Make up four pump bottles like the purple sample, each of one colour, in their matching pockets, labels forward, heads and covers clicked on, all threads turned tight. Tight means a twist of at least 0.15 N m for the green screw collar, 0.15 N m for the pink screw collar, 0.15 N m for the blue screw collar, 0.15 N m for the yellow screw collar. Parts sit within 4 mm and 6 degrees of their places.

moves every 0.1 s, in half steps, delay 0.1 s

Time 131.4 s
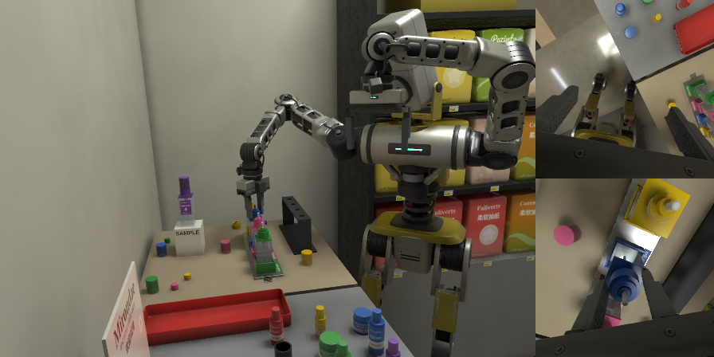C514 R485612576501600500562500579042e517526633 L560541474500600500414500551110e631499475

R500500500500392500500
R500500500500390500500
R500500500500390500500
R500500500500392500500
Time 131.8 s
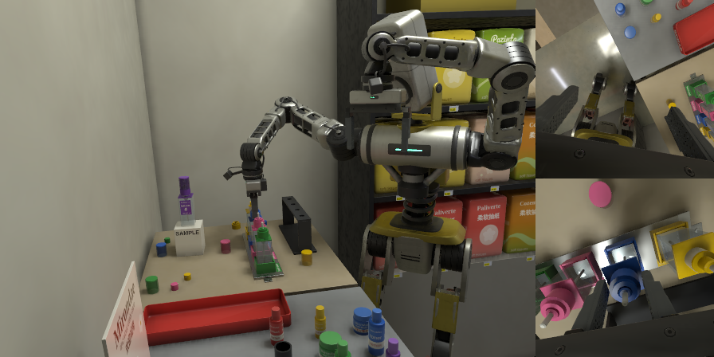C514 R485612576501600500483500599042e517529634 L560541474500600500414500551110e631499475

R500500500500400500500
R500500500500438500500
R500500500500478500500
hold
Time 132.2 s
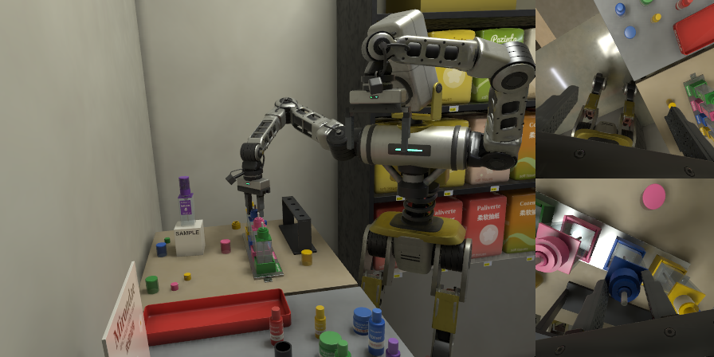C514 R485612576500600501425500566042e517529634 L560541474500600500414500551110e631499475

hold
R500500500500512500484
R500500500500528500500e499504503
R500500500500560500500
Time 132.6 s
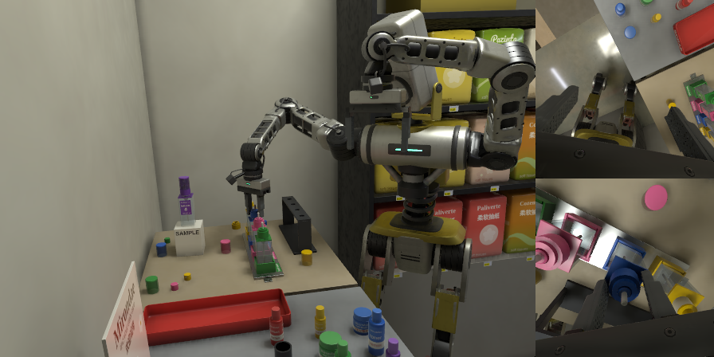C514 R485612576500600501426500568042e517529634 L560541474500600500414500551110e631499475

R500500500500590500500
R500500500500604500500
R500500500500608500500
R500500500500608500500e501496497
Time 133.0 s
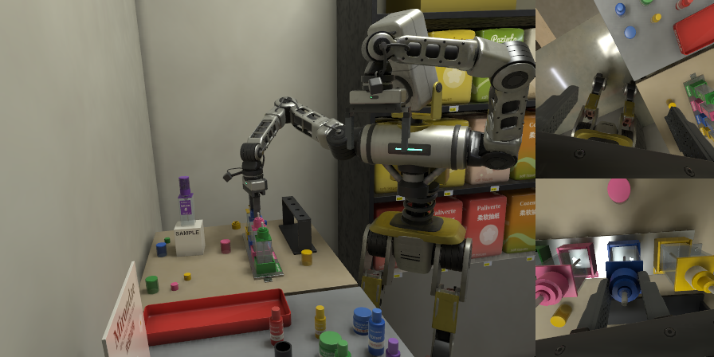C514 R485612576501600500478500598034e517528634 L560541474500600500414500551110e631499475

R500500500500608500500
R500500500500610500500
R500500500500610500500
R500500500500608500500e501494497
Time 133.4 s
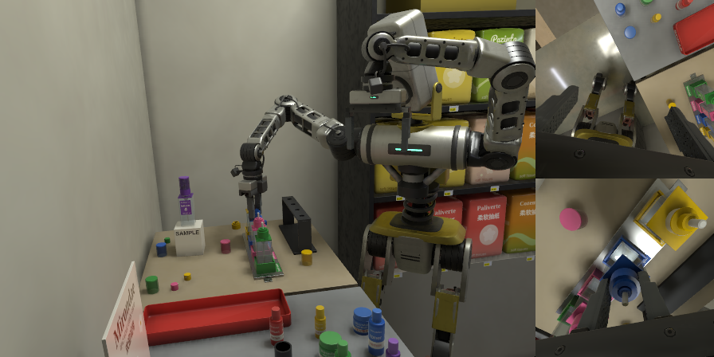C514 R485612576501600500557500582034e517527633 L560541474500600500414500551110e631499475

R500500500500608500500
R500500500500610500500
R500500500500610500500
R500500500500608500500
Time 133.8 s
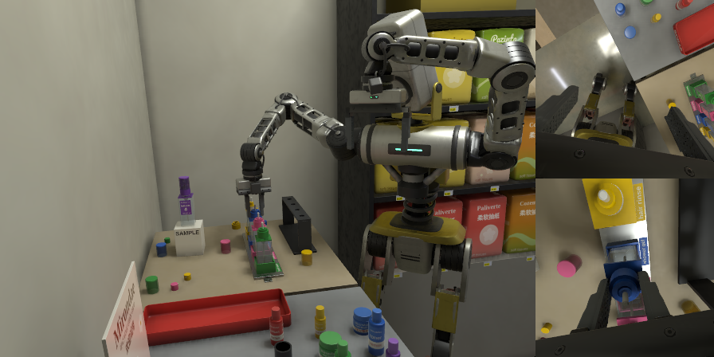C514 R485612576500600499599500513034e518525632 L560541474500600500414500551110e631499475

R500500500500608500500e500494496
R500500500500608500500
R500500500500610500500
R500498500500610500500
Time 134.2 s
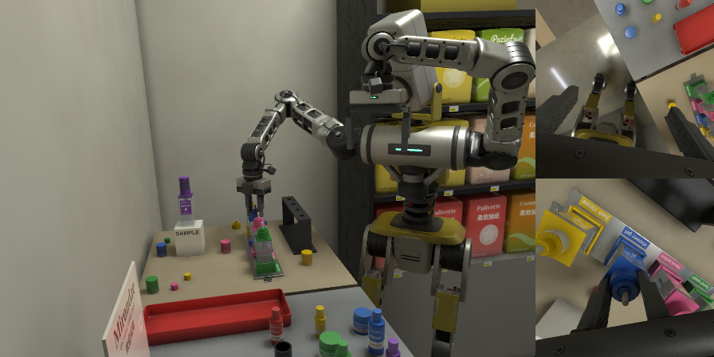C514 R485612576500600499577500436034e518522631 L560541474500600500414500551110e631499475

R500498500500608500500
R500500500500608500500e498492492
R500500500500610500500
R500500500500610500500
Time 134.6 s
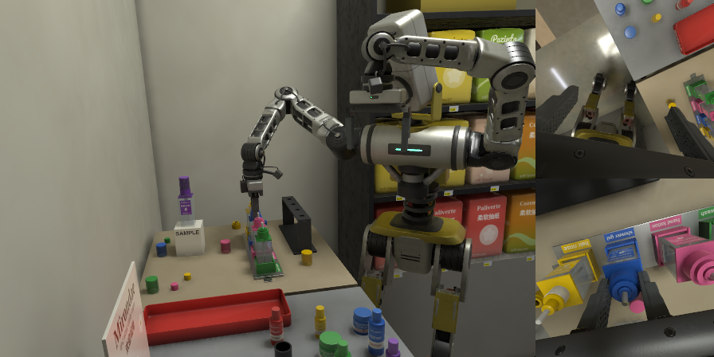C514 R485612576499600500504500400034e518519629 L560541474500600500414500551110e631499475

R500500500500612500500
R500500500498610501500
R498500501498604501500e498490492
R499500498499566498500
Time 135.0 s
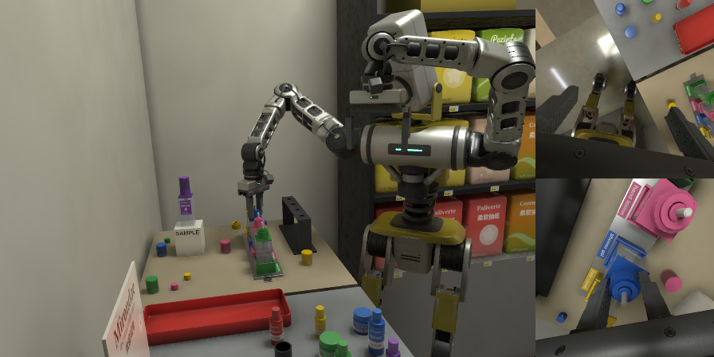C514 R485612576499600501430500429035e517516626 L560541474500600500414500551110e631499475

R499500498500524500500
hold
R500500500498504501500
hold
